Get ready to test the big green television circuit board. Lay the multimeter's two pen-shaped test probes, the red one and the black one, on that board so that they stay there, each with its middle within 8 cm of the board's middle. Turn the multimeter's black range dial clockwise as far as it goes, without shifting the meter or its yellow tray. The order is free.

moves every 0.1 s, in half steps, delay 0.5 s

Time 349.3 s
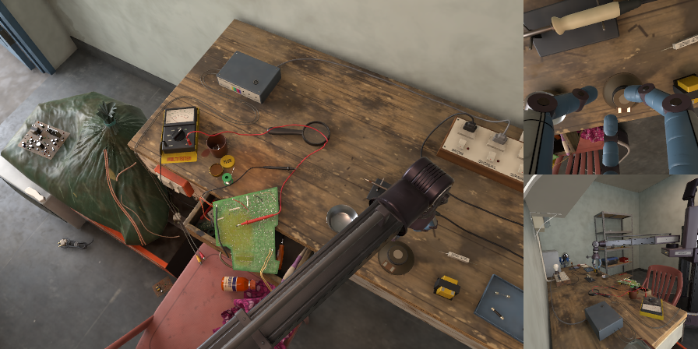C561 R558737341505600503531502405034t500475646i522512645m478513645e536675323

R371500594496416503500t500498501i501501502m499501502
R369500590496416503500i504502502m496502502
R366500586498416502500i506503503
R366500582498416502500
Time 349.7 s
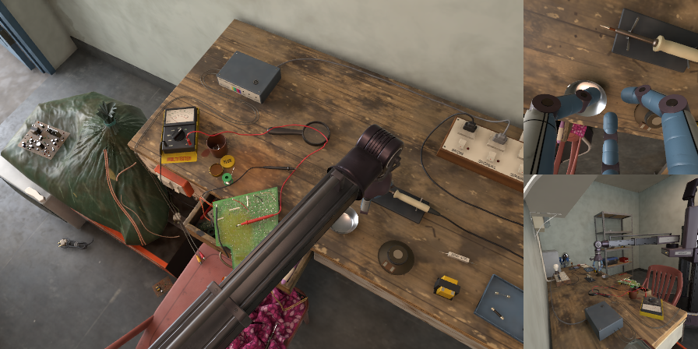C561 R538737360503600503573500432027t500478645i519511645m481511645e519675340

R371500576498420502500
R382500566498428500500
R408500549498444500500
R436500533498460500500
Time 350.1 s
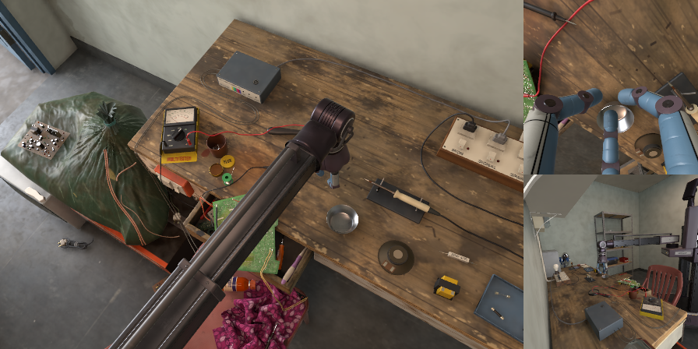C561 R516737376502600501597499475026t500478646i518510646m482510646e500675356

R466500517
R485500508500490502500
hold
hold
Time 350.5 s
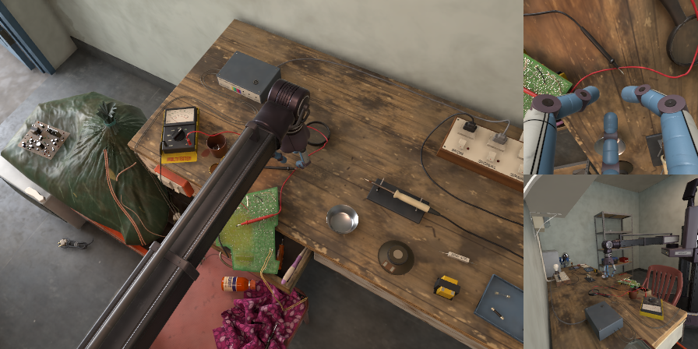C561 R494737390500600501597499523031t500476647i520511646m479512646e480675368

hold
hold
R500504498
R500516498e500518500
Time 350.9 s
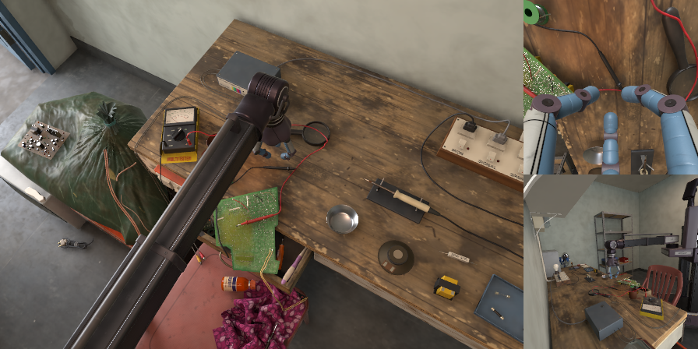C561 R485737394500600500592500540031t500476647i520511646m479512646e473675372

R500536500e500534500
R502554500e500548500
R502566500e500556500
R500570500e500558500
R500568500e498556500
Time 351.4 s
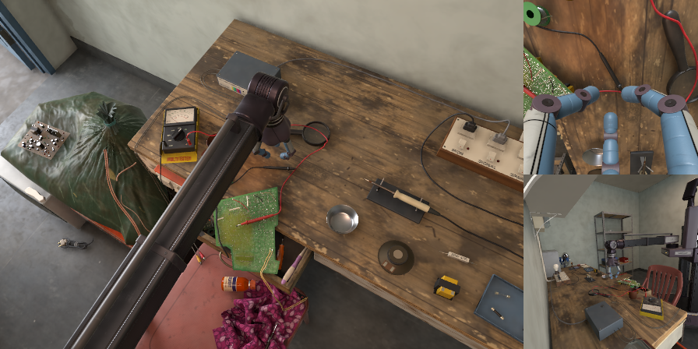C561 R485737394500600500592500540031t500476647i520511646m479512646e473675372

R500560500e498556500
R500544500e500544500
hold
hold
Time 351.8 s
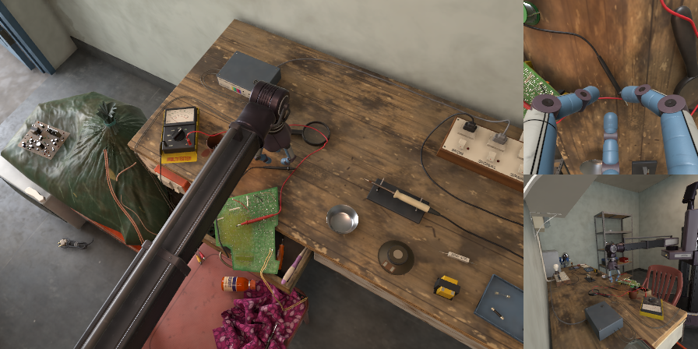C561 R485745394500600500592500540031t500476647i520511646m479512646e473682372

hold
R500498500
hold
hold
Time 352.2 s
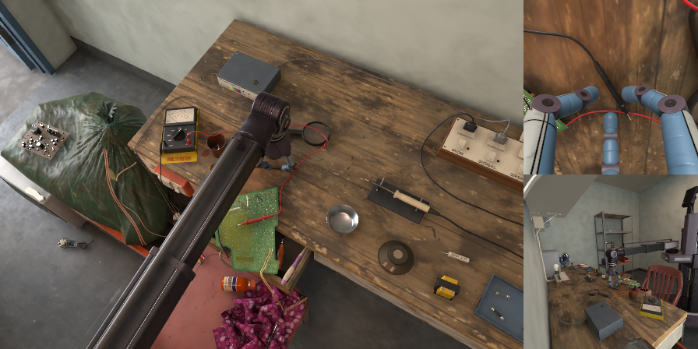C561 R485754394500600500592500540031t500476647i520511646m479512646e473692372

R496498499500502500500
R490498497500504500500
R488500498
R490500497
R494500499500502500500
hold
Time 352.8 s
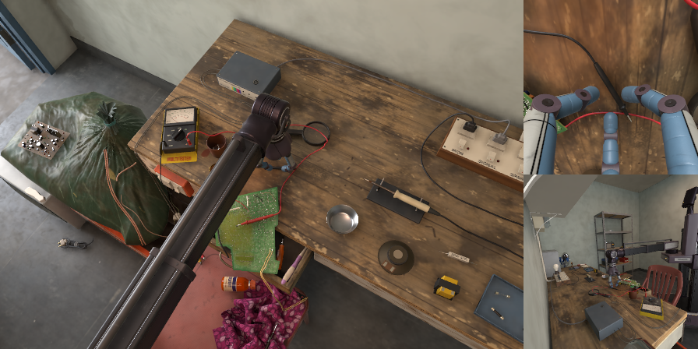C561 R485755394500600500592500540031t500476647i520511646m479512646e473693372

hold
hold
R500500500
R500510500e500510500
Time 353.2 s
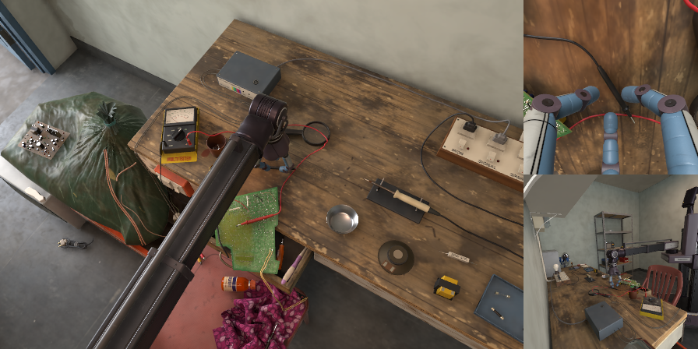C561 R483754394500600500592500538031t500476647i520511646m479512646e472693372

R500524500e500524500
R500534500e500536500
R500534500e500534500
hold
hold
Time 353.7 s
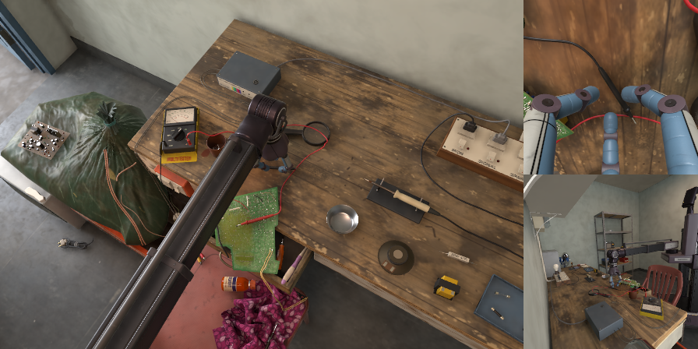C561 R483754394500600500593500538031t500476647i520511646m479512646e471693372

hold
Rt500501500
Rt500505500i496498500m504498500
hold
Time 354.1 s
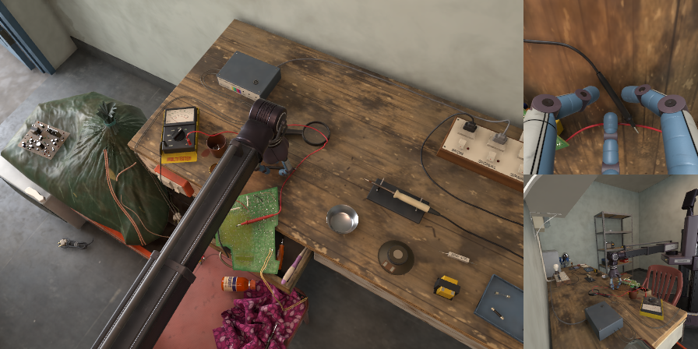C561 R483760394500600500593500538031t500476647i520511646m479512646e471697372

Rt500505500i496498500
Rt500505500i496498500m504498500
Rt500505500i496498500m504498500
Rt500505500i496497500m504498500
Rt500505500i496497500m504498500
Rt500505500i495497500m504498500
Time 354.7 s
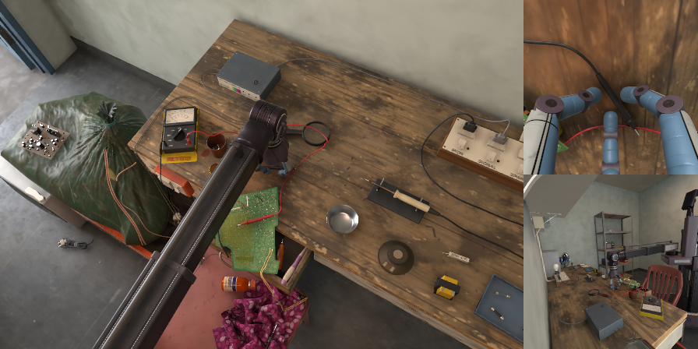C561 R483760394500600500593500538025t500480647i518510647m482510646e471699372

Rt500505500i495498500m504498500
Rt500506499i500500499m504497500
Rt500507499i500500499m504497500
Rm505497500
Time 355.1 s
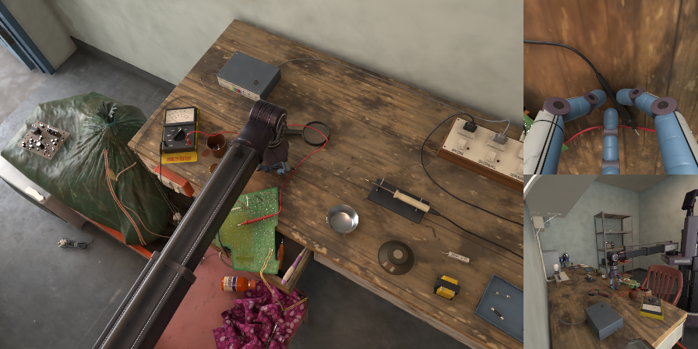C561 R483760394500600500593500538015t500486647i514508647m486508646e471699372

Rm505497500
Ri497498498m502499498
Rt500506496i493495496m506497495
Rt500509495i489493494m510494493
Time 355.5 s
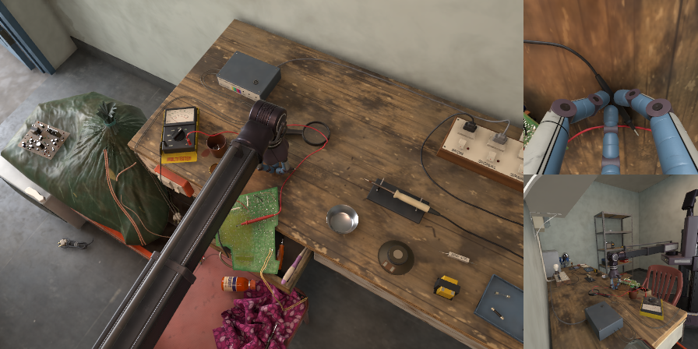C561 R483760394500600500593500538007t500490647i511507648m490506647e471698372

Rt500509495i489493494
Rt500506497i492495496m506496497
hold
hold
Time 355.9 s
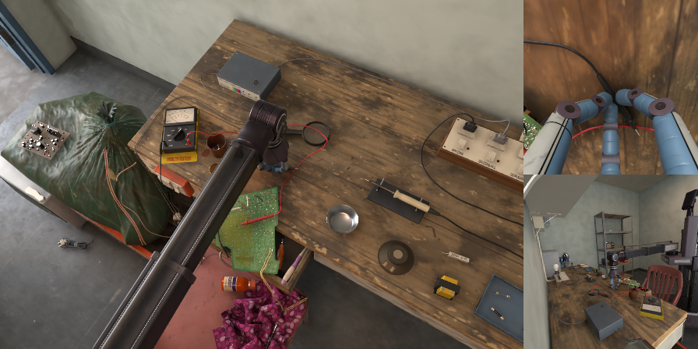C561 R483760393500600500593500538004t500493648i513508647m492504648e471699372

R500498500
R500490500e500490500
R500478500e500478500
R500468500i494496497e500468500
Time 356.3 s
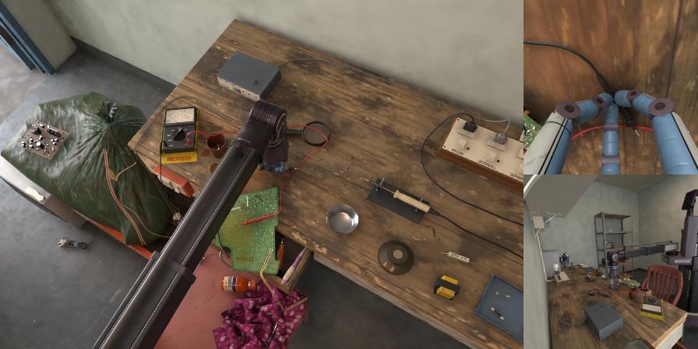C561 R483760394500600500593500538002t500494647i511507646m493504646e471699372

R500470500e500470500
hold
hold
hold
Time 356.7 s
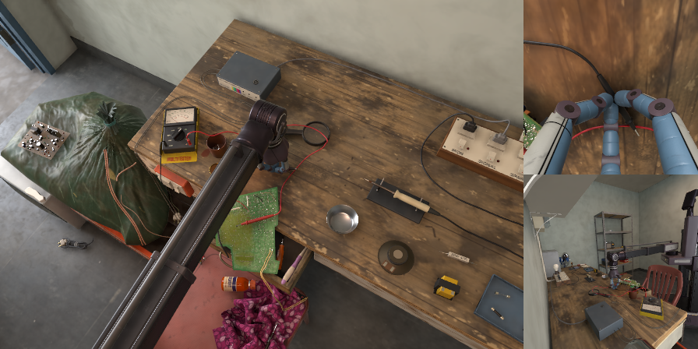C561 R483760394500600500593500538001t500494647i510507646m493504646e471698372

hold
R500496500
R500484500e500484500
R500466500e500466500
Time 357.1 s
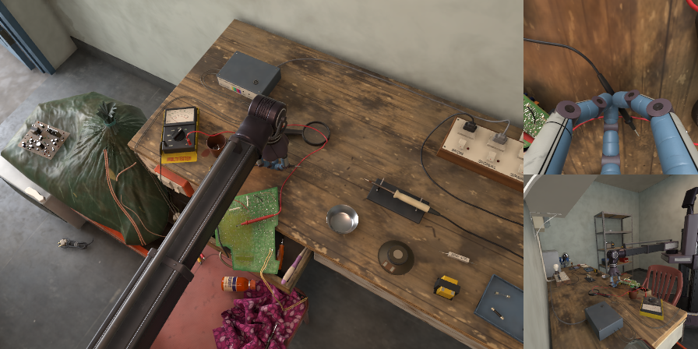C561 R483755394500600500593500538000t500495647i509506645m493504646e471694372

R500452498e500452500
R500448498e500450500
R502458500e500460500
hold
R502492500
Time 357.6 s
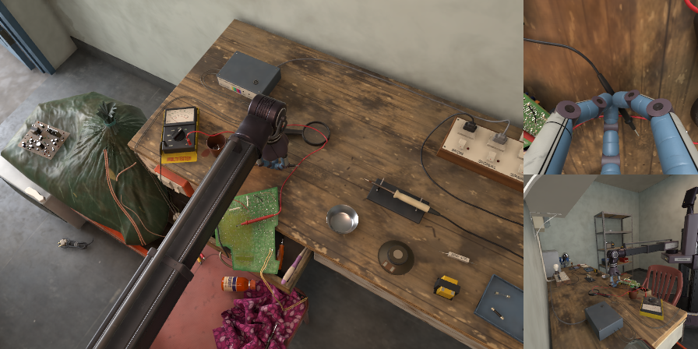C561 R483754394500600500593500538000t500495647i509506645m493504646e471693372

hold
hold
hold
R496500497502508500500
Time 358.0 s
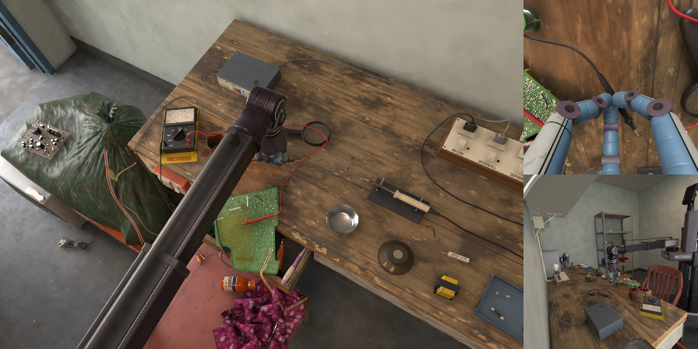C561 R483747394500600500593500538000t500495647i509506645m493504646e471685372

R491500491502518498500
R484500484504532497500
R481500480504540497500
R479500477506546497500
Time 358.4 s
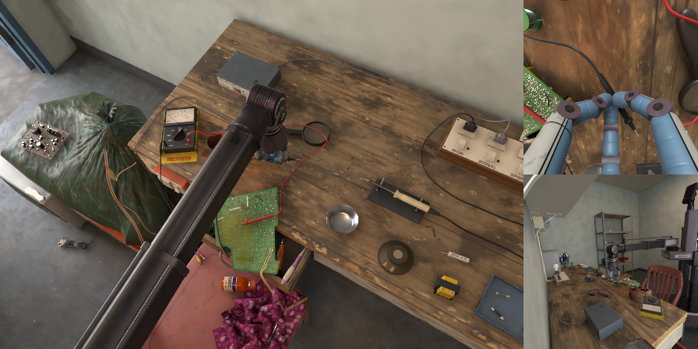C561 R483746394500600500593500538000t500495647i509506645m493504646e471684372

R479500477506548497500
R478500475506550497500
R478500475506548497500
R478500475506548499500
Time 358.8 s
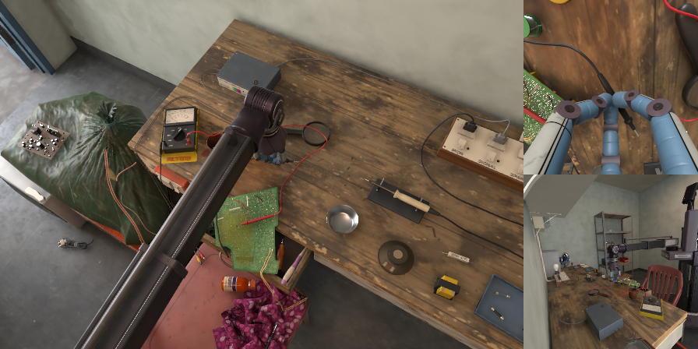C561 R482746392501600501596499530000t500495647i509506645m493504646e470684370

R479498477508548499500
R479498477508548499500
R478498475508548499500
R478498475508548499500
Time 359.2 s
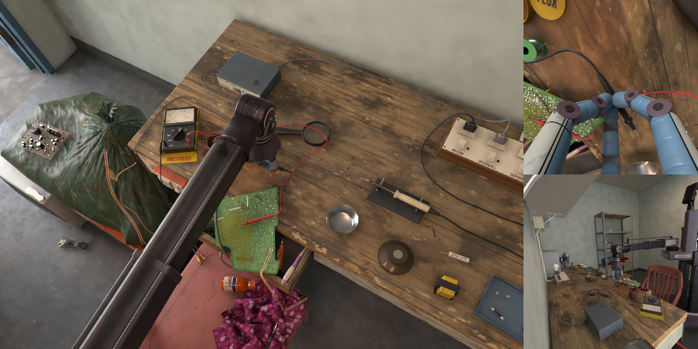C561 R478745389503600504600497502000t500495647i509506645m493504646e465684364

R481500476508548501500
R479500477508548501500
R479498477508548501500
R478498475508548501500
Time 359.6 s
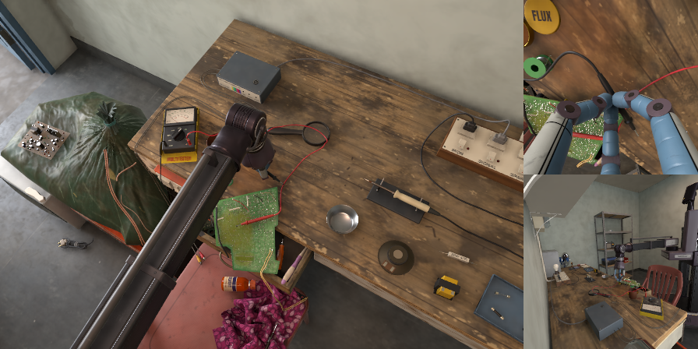C561 R475745385505600507596497474000t500495647i509506645m493504646e460684358

R478498475508548503500
R478498475510548503500
R478498475510548503500
R480496474510548503500
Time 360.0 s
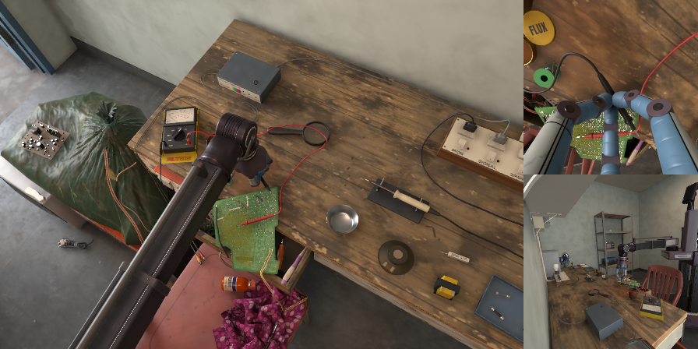C561 R471745380507599510585499447000t500495647i509506645m493504646e455684352

R480496474510548503500
R480498474511548505500
R480498474511548505500
R480498474511548505500
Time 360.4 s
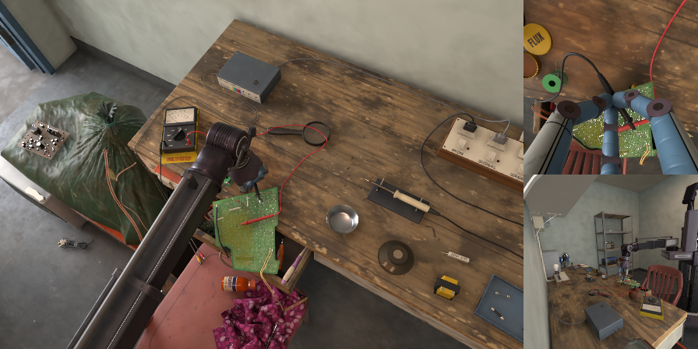C561 R468745376509599512567503426000t500495647i509506645m493504646e451684346

R480496474511546505500
R481496476511544505500
R483496478511540505500
R488498483508530503500
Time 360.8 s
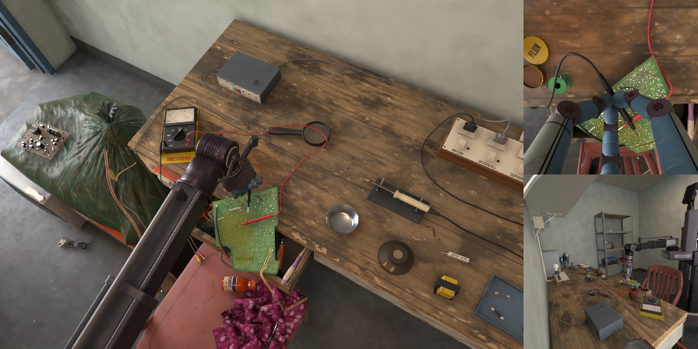C561 R464744372512598515543509410000t500495647i509506645m493504646e446684340

R490500489506522503500
R495500495
hold
hold
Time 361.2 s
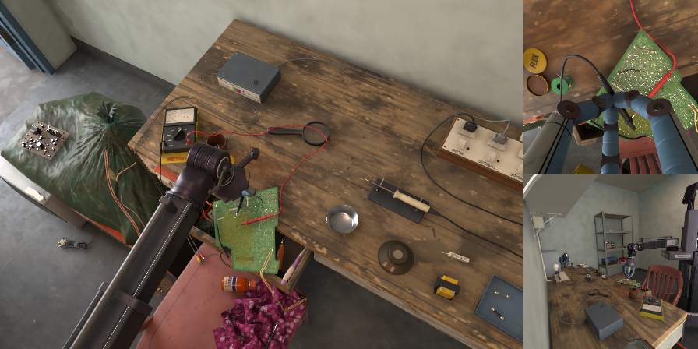C561 R461744368514597518517516403000t500495647i509506645m493504646e442684334

hold
R500504500
R500518500e500518500
R500536500e500536500
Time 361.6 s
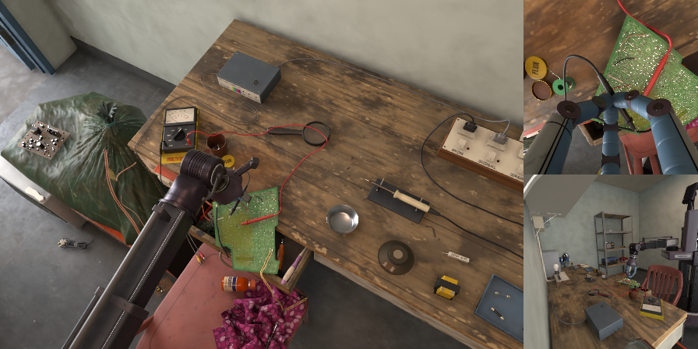C561 R459744366515597520501520402000t500495647i509506645m493504646e439684331

R500550500e500550502
R500556500e500554500
R500546498e500546500
R500528498e500530500
hold
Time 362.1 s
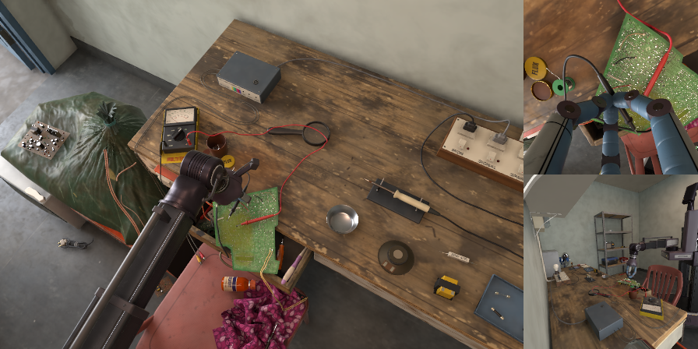C561 R459744366515597520501521402000t500495647i509506645m493504646e439685331

R500502500
hold
hold
hold
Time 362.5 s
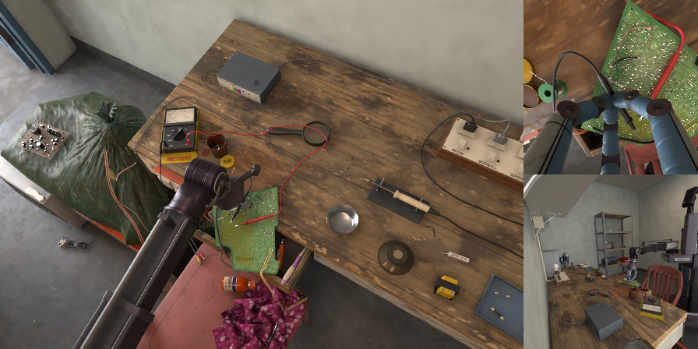C561 R459753366515597520501520402000t500495647i509506645m493504646e439693331

R500502500
R500504500
R500506500
R500508500
R500510500
R500510500
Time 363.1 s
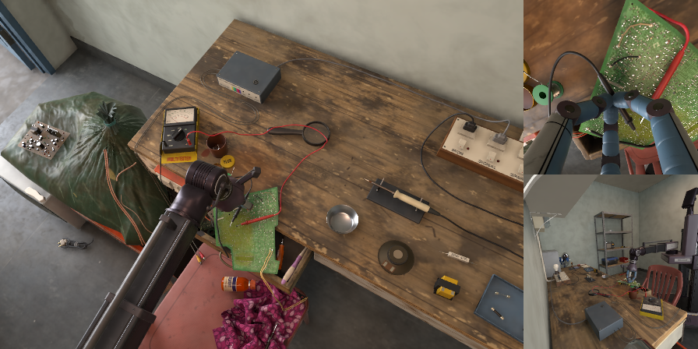C561 R459754366514597520501520402000t500495647i509506645m493504646e439695331

R500500500m507496496e500500500
hold
R500496502
hold
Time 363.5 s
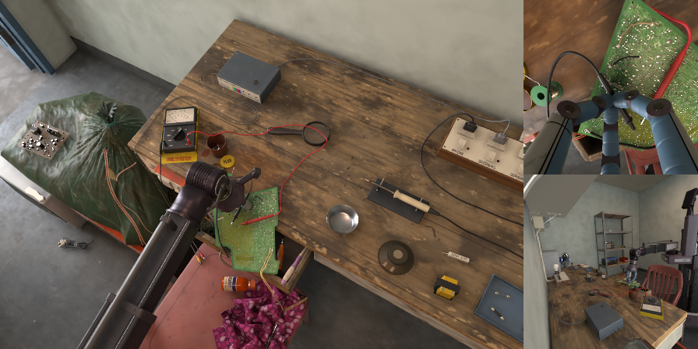C561 R459756366515597520501520402000t500495647i509506645m493504646e439696331

hold
hold
Rt500502498i497498498m504497497
Rt500495500i502501500m498501499
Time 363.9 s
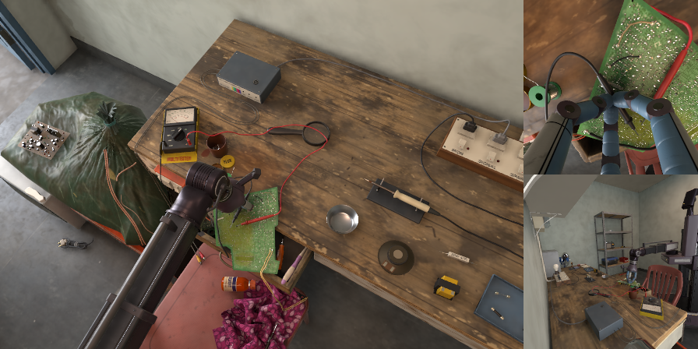C561 R459756366515597520501520402000t500495646i509505645m493504646e439696330

Rt500488500i506503501m492504500
Rt500488501i507504502m491505501
Rt500492500m493504501
Rt500497500
Ri501501500
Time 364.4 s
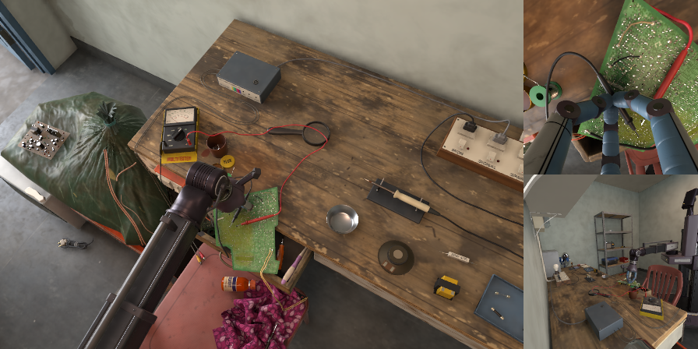C561 R459756366515597520501520402001t500494646i509505645m493504646e439696331

hold
hold
hold
hold
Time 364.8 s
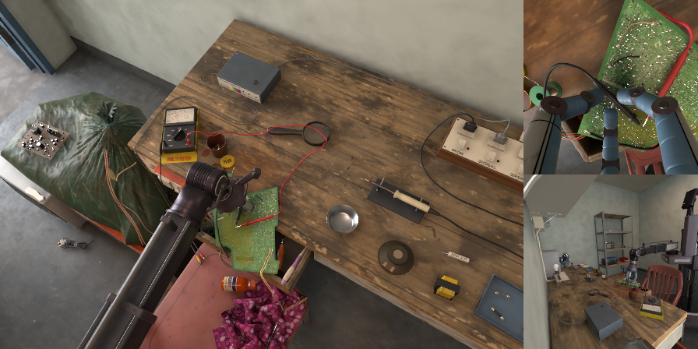C561 R459756366515597520501520402019t500482647i515509647m485509647e439696331

Rt500495500i504502500m496502500
Rt500492500i507504500m493504500
hold
Rt500496500
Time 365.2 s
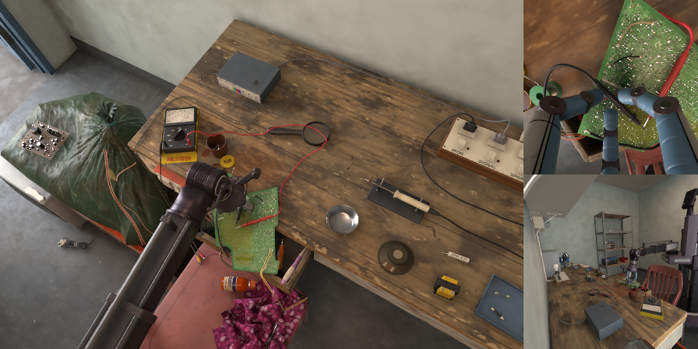C561 R459756366515597520501520402021t500482647i516509647m484509647e439696331

hold
hold
hold
hold
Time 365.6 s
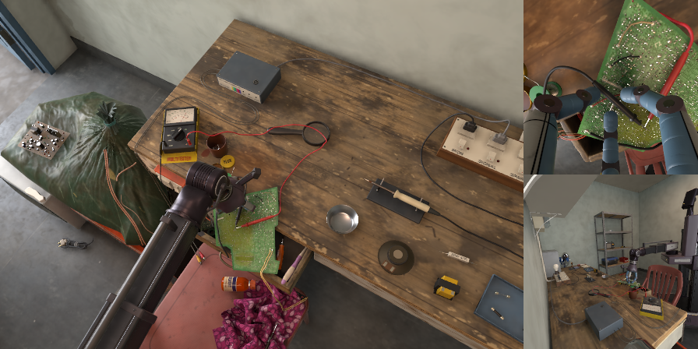C561 R459756366515597520501520402031t500476647i520512647m480512647e439696331

R498498500t500496500i504502500m496502500
R494498501t500495500m495503500
R490500501i504502500
R488500502
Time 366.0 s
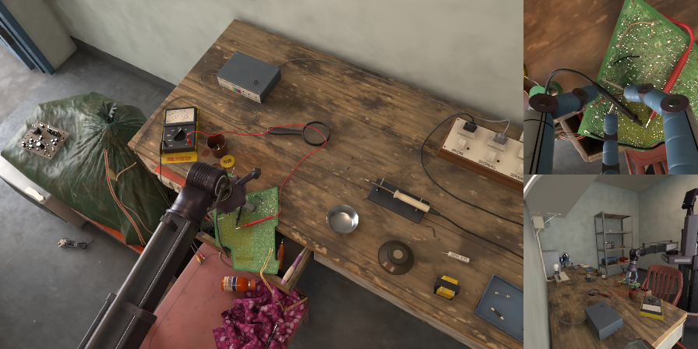C561 R459756366515597520501520402037t500474647i523513647m477513647e439696331

R488500502t500499500
R488500502
R490500501
R494500501
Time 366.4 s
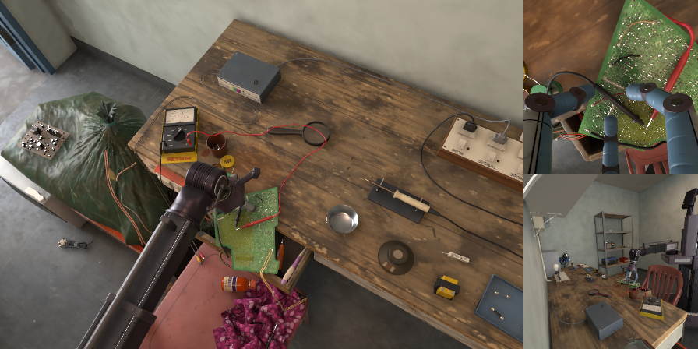C561 R458756366514597520501520402044t500470647i526515647m474515647e439696331

hold
hold
hold
hold
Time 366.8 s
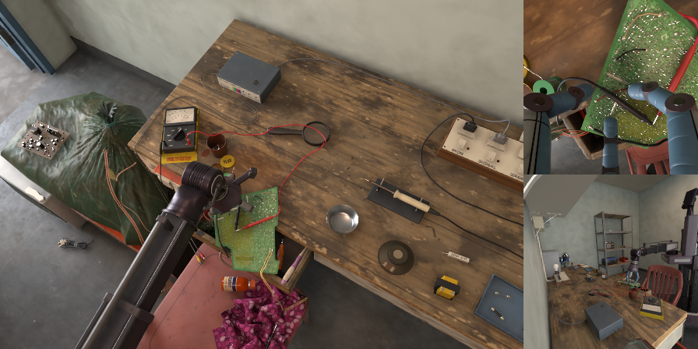C561 R456756366515597520501520402047t500469647i527516647m472516647e437696331

hold
hold
hold
hold
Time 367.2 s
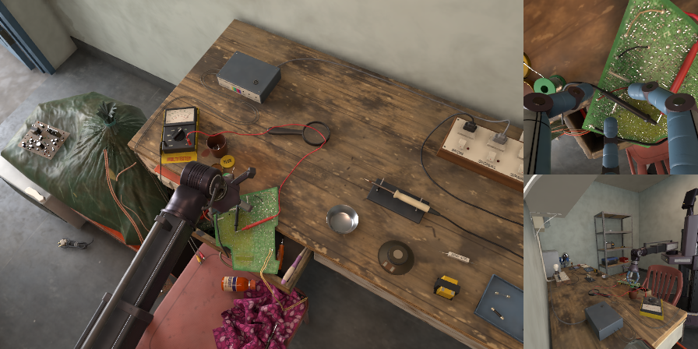C561 R456756366515597520501520402047t500469647i527516647m472516647e436696331

hold
hold
R496498501t500497500i503502500m498501500
R494498501t500494500i505503500m495503500
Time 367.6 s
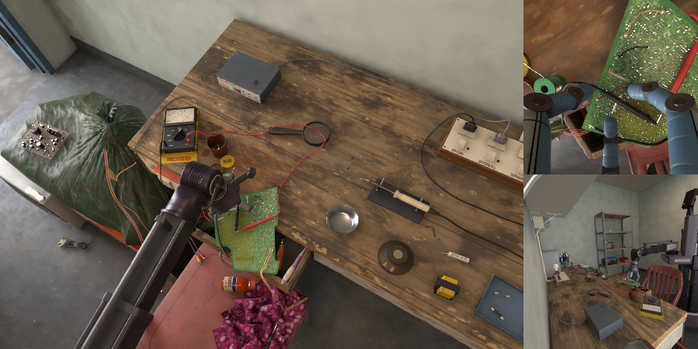C561 R456756366515597520501520402047t500469647i527516647m472516647e437696331

R490500501
R490500501
R488500502
R488500504
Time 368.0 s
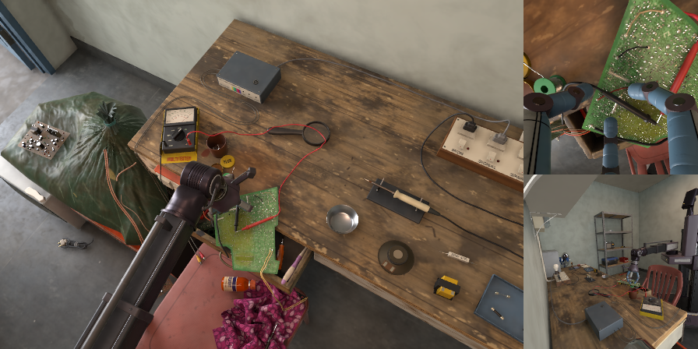C561 R456756366515597520501520402047t500468647i527516647m472516647e437696331

R488500504
R490500501
R492500501
R494498501
